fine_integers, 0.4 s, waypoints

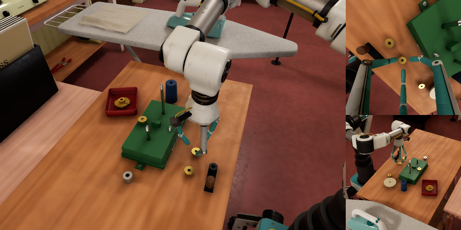R 421 3 44, 6 -8 -99, 53 -84 10, 39, tips 0 -25 199, 23 13 200, -22 13 200. Camera 286 424 598, 32 -64 -70, -90 -44 -1
42061,268,4414,29253,8384,554,3880,0,-2544,19904,2276,1265,19975,-2239,1307,19969

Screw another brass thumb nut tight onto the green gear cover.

42013,427,1431,29264,8366,547,3831,0,-2529,19879,2240,1236,19980,-2203,1317,19993
